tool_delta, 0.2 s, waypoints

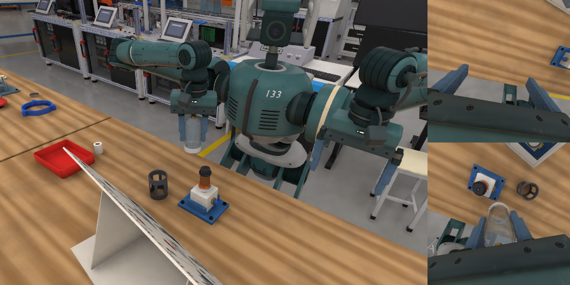R -34 360 621, 0 100 -2, -100 0 -5, 44. L 278 316 423, 0 100 0, -83 0 56, 110. Base. Camera 560, 3 52 85, 100 -6 0

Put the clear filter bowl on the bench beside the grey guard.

R467523531500499526490 L500500500 B500500500
